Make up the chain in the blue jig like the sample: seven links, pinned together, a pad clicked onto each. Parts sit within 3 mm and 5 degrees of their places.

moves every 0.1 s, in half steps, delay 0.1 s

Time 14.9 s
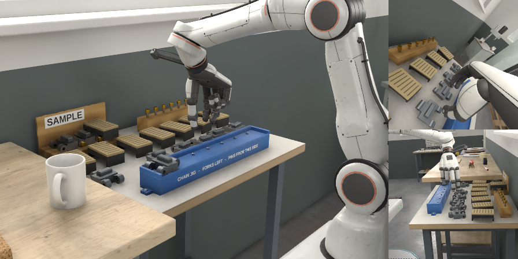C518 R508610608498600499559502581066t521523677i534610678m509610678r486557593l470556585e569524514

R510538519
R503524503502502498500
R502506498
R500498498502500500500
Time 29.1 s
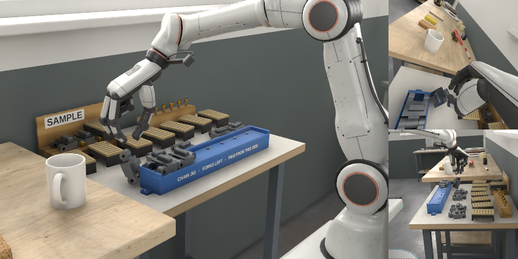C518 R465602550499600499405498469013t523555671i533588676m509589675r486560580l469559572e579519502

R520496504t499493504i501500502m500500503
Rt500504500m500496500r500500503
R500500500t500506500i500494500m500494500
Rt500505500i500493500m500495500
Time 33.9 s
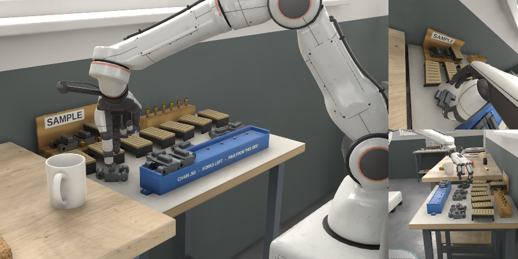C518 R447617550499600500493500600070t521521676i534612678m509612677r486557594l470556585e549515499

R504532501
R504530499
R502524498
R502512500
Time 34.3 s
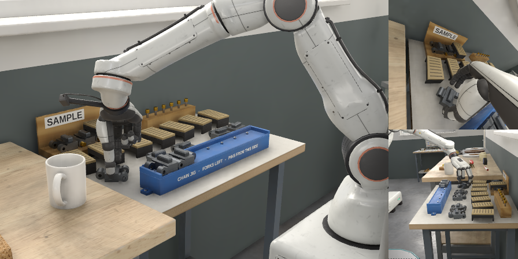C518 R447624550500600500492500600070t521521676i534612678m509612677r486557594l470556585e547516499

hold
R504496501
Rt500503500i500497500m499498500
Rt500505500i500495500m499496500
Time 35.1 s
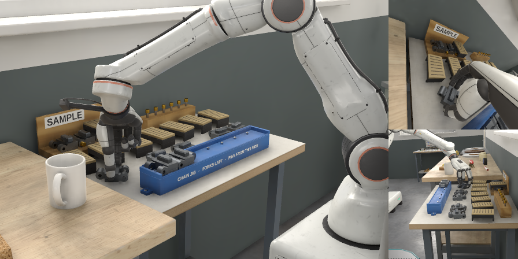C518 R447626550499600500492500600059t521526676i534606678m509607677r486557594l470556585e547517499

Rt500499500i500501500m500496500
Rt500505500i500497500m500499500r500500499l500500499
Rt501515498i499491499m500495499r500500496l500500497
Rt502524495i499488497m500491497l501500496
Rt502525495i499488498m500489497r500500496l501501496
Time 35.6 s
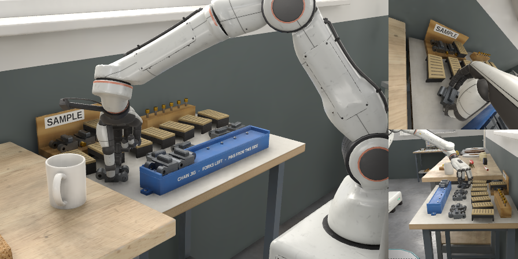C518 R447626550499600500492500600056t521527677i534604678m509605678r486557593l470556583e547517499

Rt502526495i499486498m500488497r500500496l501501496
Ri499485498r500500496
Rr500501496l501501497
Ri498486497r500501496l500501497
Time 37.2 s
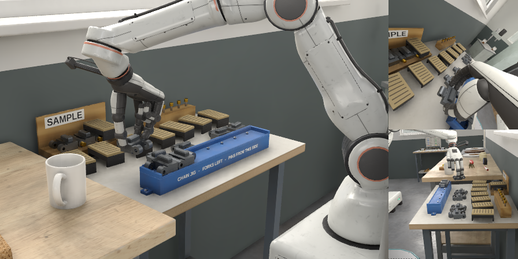C518 R462606554498600500554501584054t522528677i534603678m509604678r486561579l469560572e548516500

R556486515500566498500
R558486515500566498500
R559486513498566498500
R557486513498566500500
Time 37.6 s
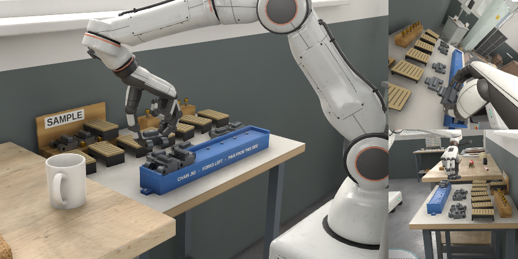C518 R475603556498600501590501544054t522528677i534603678m509604678r486561579l469560572e546519506

R558488515498566500500
R558488515498564498500
R559488513497566497500
R557486513498566500500
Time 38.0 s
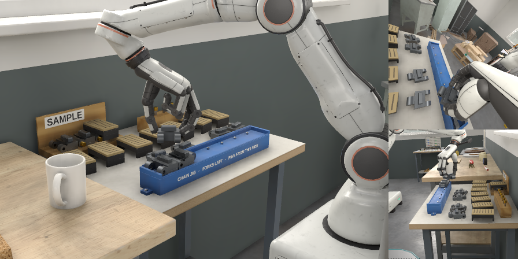C518 R487600559498600501600502496054t522528677i534603678m509604678r486561579l469560572e548519513

R559486513498566500500
R555492512498562500500
R551500511498558500500
R541516507498546498500
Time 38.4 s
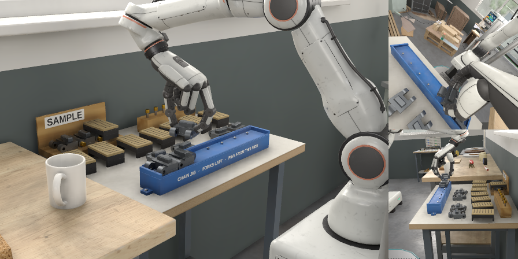C518 R497598562498600501589502455054t522528677i534603678m509604678r486561579l469560572e552518517

R529532507498532500500
R516542502498516500500
R508540500
R502522498500500500500
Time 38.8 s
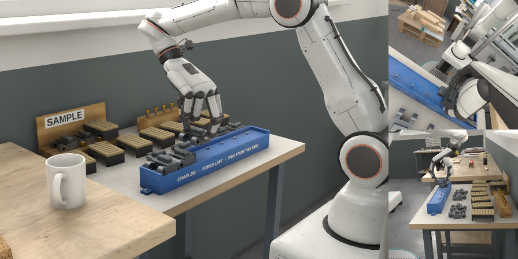C518 R503604563499600500575501434054t522528677i534603678m509604678r486561579l469560572e555517520

R502504498
hold
hold
R502510500500498502500
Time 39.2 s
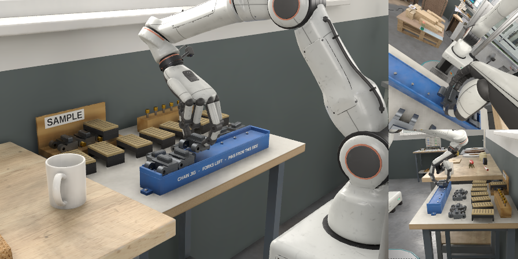C518 R503608563499600500575501433054t522528677i534603678m509604678r486561579l469560572e555518520

R504522501t501526494
R504528499
R502524498
R502512498
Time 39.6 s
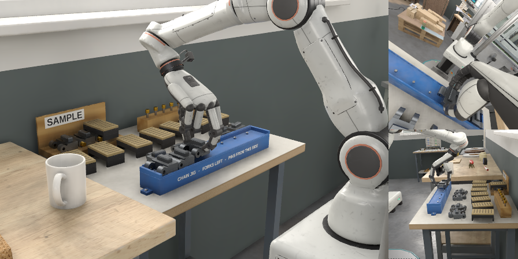C518 R504613563499600500575501434054t521528677i534603678m509604678r486561579l469560572e554518521

hold
hold
hold
R502498500
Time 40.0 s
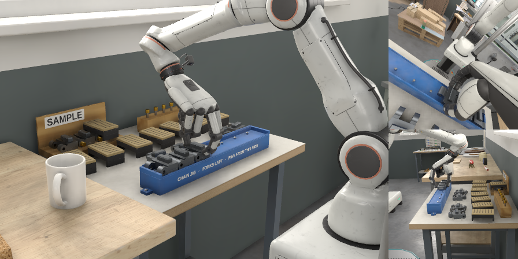C518 R503614563499600500575501434054t521528677i534603678m509604678r486561579l469560572e554518521

hold
Rt501513498i500493499m500494498
Rt501500500i500499500m500499500
Rt500499500i500501500m500501500
Rt500499500i500502500m500502500
Rt500499500i500502500m500502500
Rt500498500i500503500m500503500
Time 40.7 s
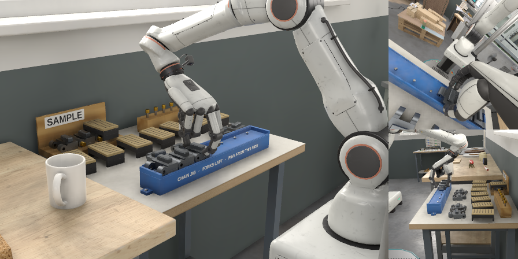C518 R503614563498600500575501434059t521525677i534606678m509606678r486561579l469560572e554518521

Rt500495500i500506500m500505500r500498505l501498505
Rt500496500l500498504
Rt500498500m500503500r500497510l501497508
Rl500499505
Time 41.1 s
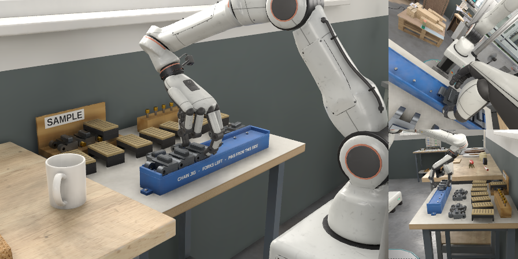C518 R503614563499600500575501434068t521521677i534611678m509610678r486559584l469558576e554518521

R502486500r500500505l500500504
R503464503500498500500r500500503l500500502
R511450523500486500500t500501500i500499500m500499500r500500503l501500502
R526452559500466500500l501500502
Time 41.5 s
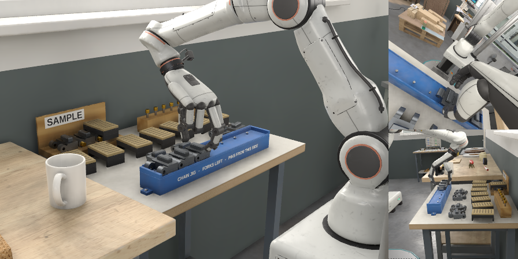C518 R504608565498600500578501437068t521522677i534611678m509611678r486558592l469556582e555517521

R537470592500448500500r500500502l501500502
R545492610500438498500
R548506615503436497500l500499501
R548510617502434498500l500499501
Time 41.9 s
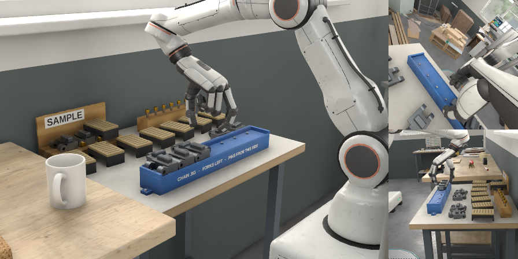C518 R512604584498600499595501470067t521522677i534610678m509610678r486558594l470556584e556518523

R548508617502432498500
R548508617504432499500
R548508617504432499500
R548508617504432501500
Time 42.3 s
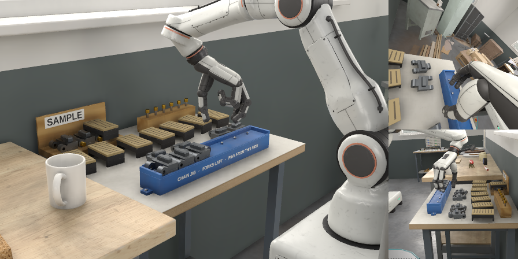C518 R523607613499600498596501526067t521522677i534610678m509610678r486558594l470555584e561517527

R548508617506432501500
R548508617506432501500
R544510608506438501500
R540514597506446501500
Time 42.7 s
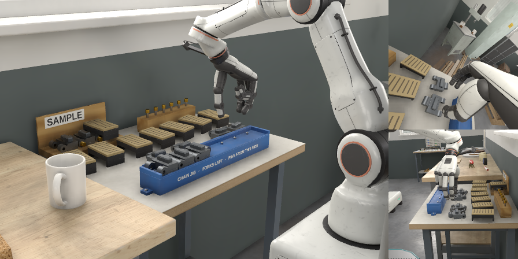C518 R532609635500600498576502565067t521522677i534610678m509610678r486558594l470555584e567516529

R531522572506458501500
R516534536506478501500
R506532511506492501500
R502516500504498501500
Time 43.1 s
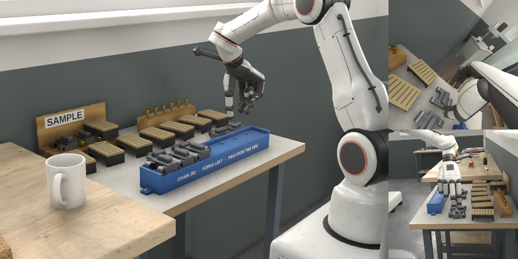C518 R538616648499600499557501582067t521522677i534610678m509610678r486558594l470555584e571517533

hold
hold
R500500498
hold
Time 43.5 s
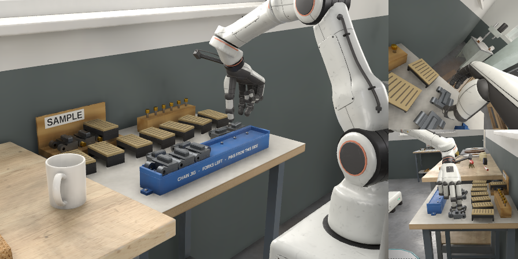C518 R538616648499600500556500583067t521522677i534610678m509610678r486558594l470555584e571517533

hold
R501500496
R499500496
hold
hold
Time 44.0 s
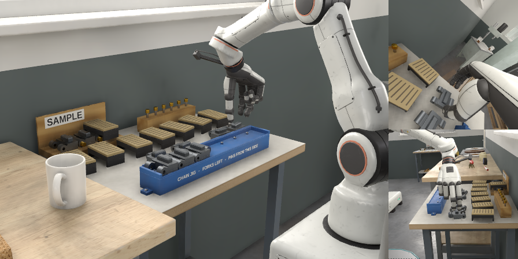C518 R537616648499600500556500583067t521522677i534610678m509610678r486558594l470555584e571517533

hold
R502510498
R503522497
R503532497
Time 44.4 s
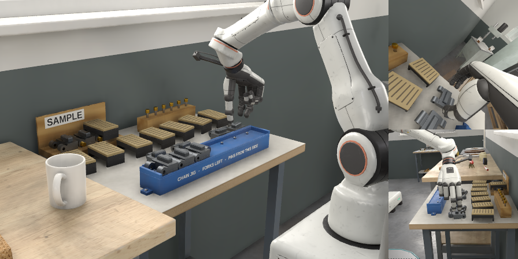C518 R538619648499600500556500583067t521522677i534610678m509610678r486558594l470555584e571517533

R502530498
R502528498
R500522498
R500512498
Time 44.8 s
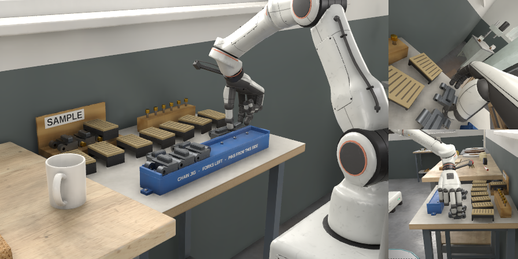C518 R538625648499600500556500583067t521522677i534610678m509610678r486558594l470555584e570518535

hold
hold
Rt500503500i500496500m500497500
Rt500505500i500494500m500495500
Rt500505500i500494500m500495500
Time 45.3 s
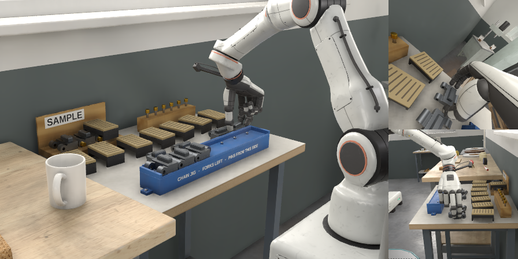C518 R538626648499600500556500583065t521523677i534609678m509610678r486558594l470555584e570519535

Rt500505500i500494500m500495500
Rt500499500i500498500m500495500
Rt501509499i499495499m500496499r500500498l501500499
Rt501519497i499491498m500493498r500500496l501501496
Rt502528494i499487497m500490496r500500496
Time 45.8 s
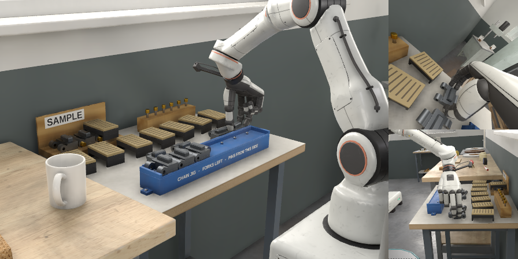C518 R538626648499600500556500583056t521526677i534603678m509604678r486558593l470555584e570519535

Rt502526494r500500496l501501496
Rt502527494i498486497m499488496r500500496l501501497
Rr500500496l501501497
Rr499501496l500501497
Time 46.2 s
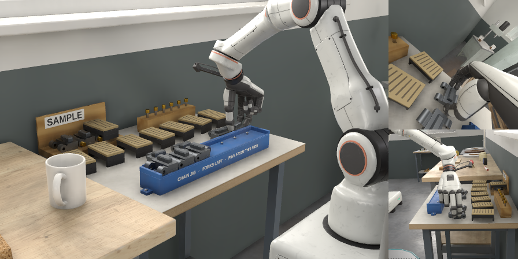C518 R538626648499600500556500583054t521528677i534603678m509604678r486558587l470557578e570519535

Rr499501496l500500497
Rr500501496l500501497
hold
Rr500501497l500501498
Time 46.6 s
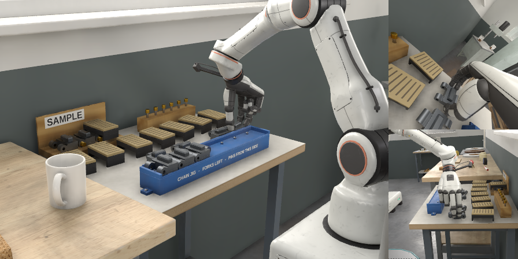C518 R538626648499600500556500583054t521528677i533603678m509604678r486558583l470558575e570519535

R502496498
Rr499502498l500501498
hold
R500496500
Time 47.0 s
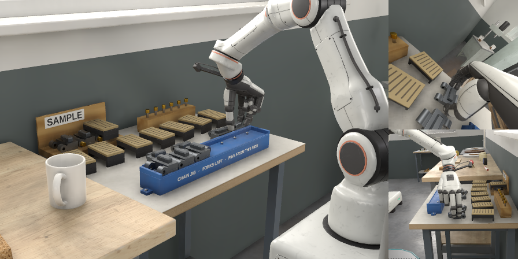C518 R538626648499600500556500583054t521528677i533603678m509604678r486560580l469559572e570519535

hold
R500486498
R500466498
R498438489500496500500
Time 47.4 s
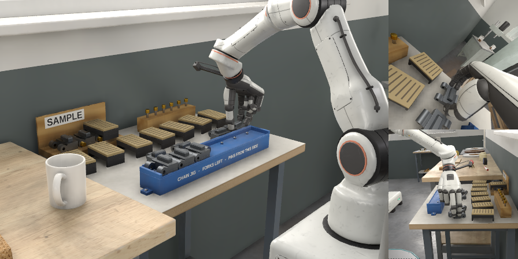C518 R538624648499600500556500583054t521528677i533603678m509604678r486560580l469560572e570519535

R493416474500486500500
R485422447500472500500
R476448417500454500500
R468472397500442500500
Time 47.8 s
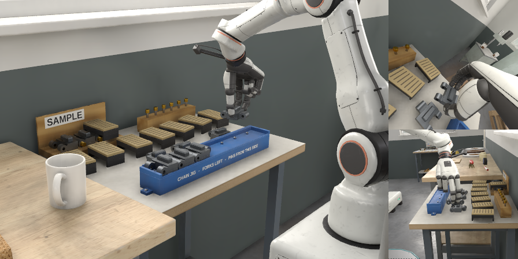C518 R534608637500600501538500593054t521528677i533603678m509604678r486560580l469560572e577509521

R466482388500438500500
R467486392498440500500
R465486390498438502500
R469484393498438502500
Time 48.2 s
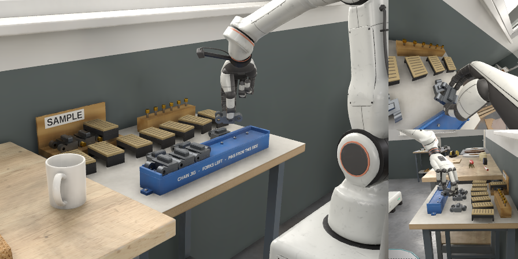C518 R527606617501600501497499600054t521528677i533603678m509604678r486560580l469560572e585504505

R468486395496440501500
R467488398496442501500
R470488403496444501500
R472488406495446503500
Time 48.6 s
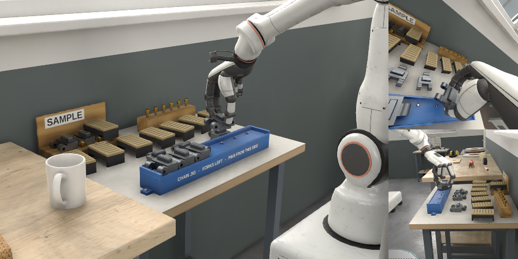C518 R520603594501600501454499589054t521528677i533603678m509604678r486560580l469560572e595502490

R472496414495450503500
R476506425496458501500
R484522453496474501500
R494530482495490503500
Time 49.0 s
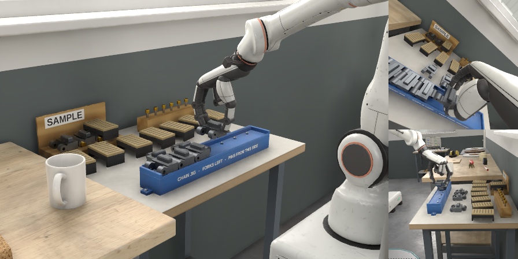C518 R515603577501600502427500568054t521528677i533603678m509604678r486560580l469560572e601502482

R498522498
R500506500498500502500
hold
hold
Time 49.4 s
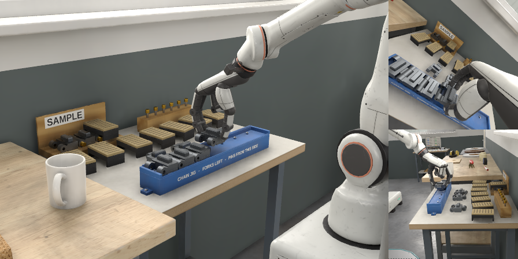C518 R514607575500600500425500566054t521528677i533603678m509604678r486560580l469560572e600502483

hold
hold
R500500500
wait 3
R500512500
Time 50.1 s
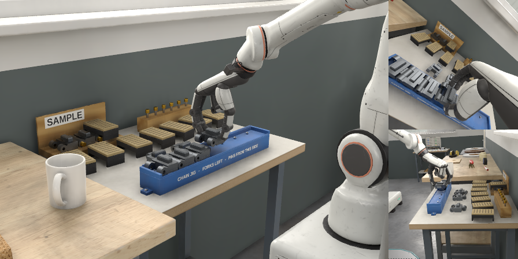C518 R514608575500600500425500566054t521528677i533603678m509604678r486560580l469560572e600502483

R500524502500500502500
R500530500
R502524500
R502512500502500500500
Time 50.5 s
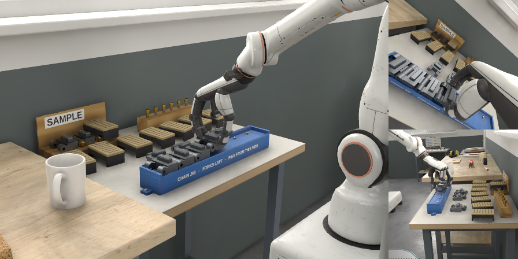C518 R514613576499600499425500566054t521528677i533603678m509604677r486560580l469560572e598502486

hold
hold
R500502500t502520496i499489498m500491498
Rt500507499i500496499m500497499
R502500500t500499500i500501500m500501500
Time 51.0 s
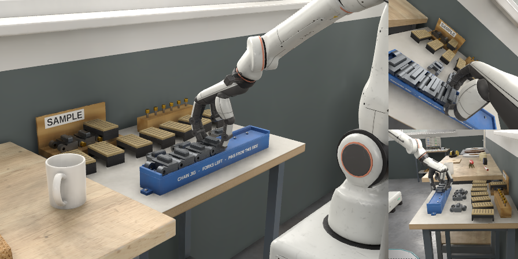C518 R514614576499600500425499566055t521527677i534603678m509603677r486560580l469560572e598502486

Ri500502500m500502500
Rt500499500i500502500m500503500
Rt500499500i500503500m500503500
Rt500495500i500506500m500505500r500499502l500499502
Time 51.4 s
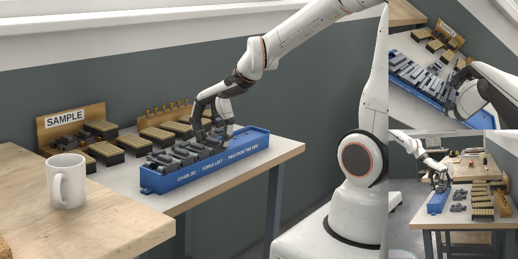C518 R514614576499600500425499566059t521525677i534605678m509605677r486560580l469560572e598502485

Rt500496500r500498506
Rt500498500m500503501r500499505l501497507
Rr500498509l501498504
R500496500l501498507
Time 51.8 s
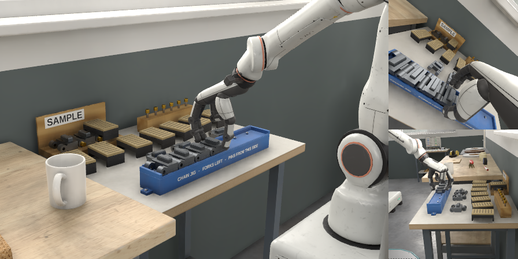C518 R514614576499600500425499566068t521521677i534611678m509611678r486559585l469557577e598502486

R498480500r500499506l501499506
R496460499500496500500m500501500l501499505
R488454499500484500500r500500502
R475460501500470500500l500500501
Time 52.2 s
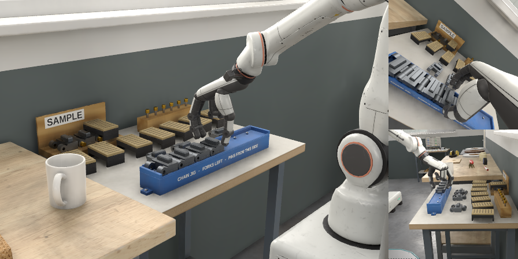C518 R513610576499600500424499565068t521522677i534611678m509611678r486557593l470555583e599502484

R463478502500458500500
R456494503498452500500
R452504504498448502500
R448508503498442502500
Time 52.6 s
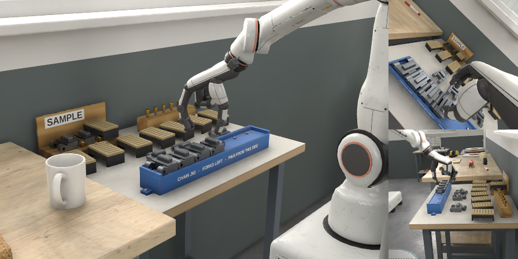C518 R506604576500600501409500541068t521522677i534611678m509612678r486557593l469555584e595502490

R448510503500440502500
R446510502500440502500
R444510502498438502500
R444510502498438502500
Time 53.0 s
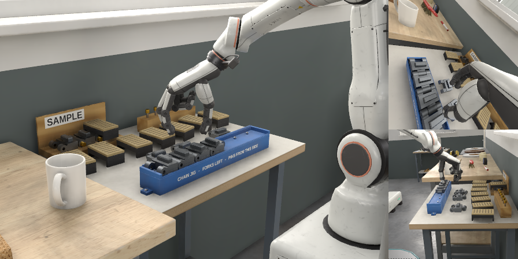C518 R494606577500600501400500497068t521522677i534611678m509612678r486557594l469555584e584504505

R446512502498440502500
R446512502498440502500
R452516502498446502500
R461520502500456502500
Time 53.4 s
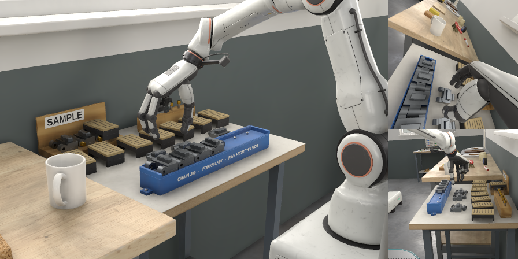C518 R482608577499600501412500452068t521522677i534611678m509612678r486557594l469555584e570511521

R475528501500472500500
R490534500500486500500
R498526500
hold
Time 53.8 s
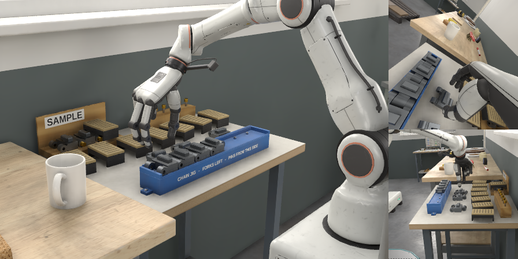C518 R475614577499600501427500432068t521522677i534611678m509612678r486557594l469555584e561519529

hold
R502498498
hold
R500502498
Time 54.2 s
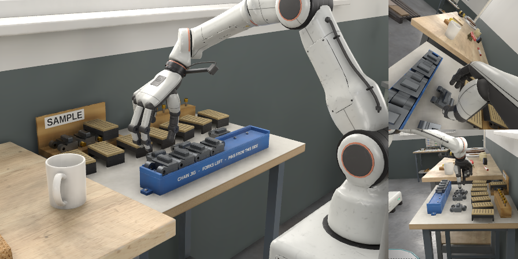C518 R475616577499600501427500432068t521522677i534611678m509612678r486557594l469555584e561519530

R502514498
R502526498498500500500
R502530498
R502530498
